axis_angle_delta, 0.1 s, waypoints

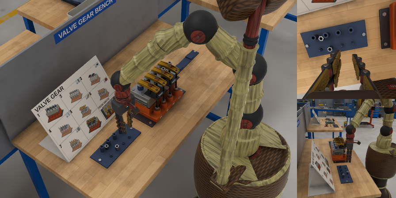R 452 257 130, 0 -1 -100, 0 -100 1, 29. Base. Camera -424 941 1451, 50 -47 -72, -70 -71 -2

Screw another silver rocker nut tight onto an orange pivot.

position: 0.3 5.5 -4.4; rotation: 0.12 -0.04 0.99 8.8
base: 0.1 -0.1 0.0
